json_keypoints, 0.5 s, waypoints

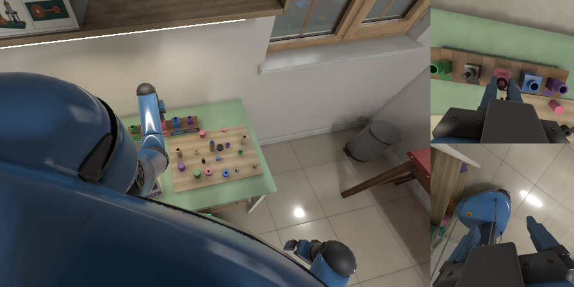R 230 -235 131, 0 0 -100, -8 -100 0, 94. L 473 599 126, 15 14 -98, 66 -75 0, 22. Base. Head 30 59. Camera 88 34 891, 44 26 -86, 50 -87 0
{"right": {"points": [230.0, -235.0, 251.3, 234.7, -178.6, 131.1, 225.0, -292.2, 131.5]}, "left": {"points": [455.0, 582.8, 243.5, 487.1, 583.7, 125.9, 459.3, 614.9, 126.1]}, "base": [0.0, 0.0, 0.000], "head": [0.525, 1.036]}

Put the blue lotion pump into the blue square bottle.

{"right": {"points": [229.9, -234.9, 251.4, 234.5, -178.5, 131.2, 224.9, -292.1, 131.6]}, "left": {"points": [455.7, 568.8, 266.3, 489.4, 567.8, 148.8, 458.3, 602.8, 148.9]}}
